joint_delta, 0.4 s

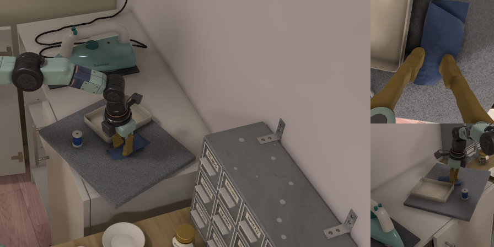R joints 26 79 31 7 63 -42, 474 -173 35, 16 4 -99, 24 -97 0, 24. Torso joints 722. Camera -65 -1219 1233, 42 60 -68, 87 -49 11

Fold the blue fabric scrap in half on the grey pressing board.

R505508486505505494503
